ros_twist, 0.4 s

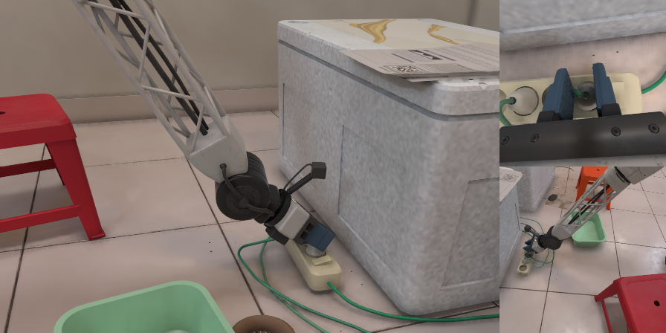R 795 -818 73, 50 -62 -61, -71 -69 12, 25. Camera 32 -1066 548, 81 43 -39, 47 -88 2

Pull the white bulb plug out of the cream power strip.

twist: {linear: {x: -0.028, y: -0.028, z: 0.003}, angular: {x: 0.41, y: -0.41, z: 0.00}}
gripper: {position: 0.000}
